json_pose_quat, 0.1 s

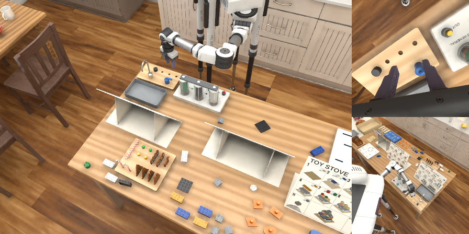R 257 -449 975, 1 1 -100, 87 50 1, 46. Base. Camera 1521 -589 2249, -56 6 -82, 21 97 -8
{"arm": {"position": [0.257, -0.449, 0.975], "rotation": [0.001, 0.502, 0.865, 0.004], "gripper": 0.046}, "base": [0.000, 0.000, 0.000]}

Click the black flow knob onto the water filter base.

{"arm": {"position": [0.218, -0.493, 0.971], "rotation": [0.004, 0.536, 0.844, 0.001]}}
